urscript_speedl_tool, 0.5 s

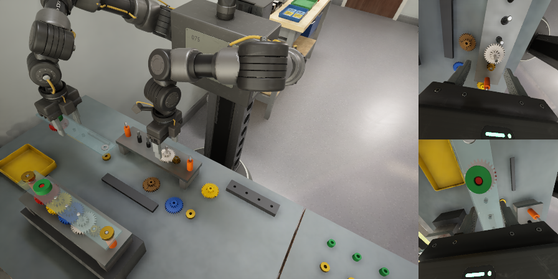R -400 609 597, 0 100 0, 51 0 86, 49. L -92 635 555, 0 100 0, 51 0 86, 74. Base. Camera 774, 5 73 68, 100 -7 0

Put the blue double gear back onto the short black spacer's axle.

speedl(in_tool([0.000, 0.000, 0.000, 0.00, 0.00, 0.00]), a=5) # right
rq_move(164) # right
speedl(in_tool([-0.137, -0.141, 0.101, 0.00, 0.00, 0.00]), a=5) # left
rq_move(83) # left
set_base([0.000, 0.000, 0.000])
